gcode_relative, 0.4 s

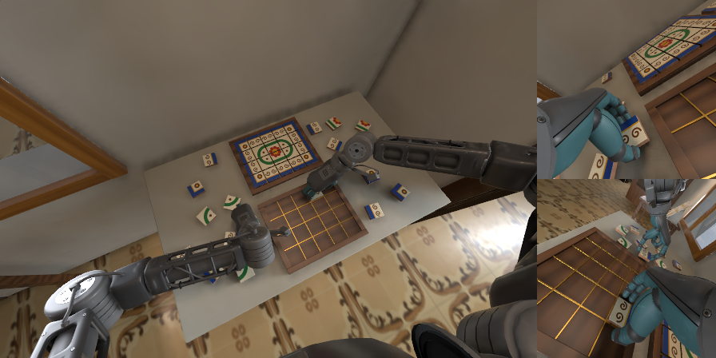R 390 -264 53, 0 -10 -100, -10 99 -10, 58, tips 15 10 125, 24 83 125, 7 83 126, -10 40 66. L 375 -5 30, 1 1 -100, -99 -17 -2, 46, tips 15 -15 125, 23 -77 125, 6 -77 125, -10 -41 60. Base. Head -19 67. Camera 215 -19 733, 37 -13 -92, -33 -95 0

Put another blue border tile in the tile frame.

T1 G91 G1 X-48.3 Y-67.5 Z4.8 A2.4 B-0.2 C-3.5 S58.4
T2 G91 G1 X3.8 Y-40.7 Z26.1 A-0.5 B-1.7 C-1.3 S31.5
T2 M100 (thumb) 1.1 -1.0 -0.1
T2 M100 (ring) 0.0 -1.0 -1.6
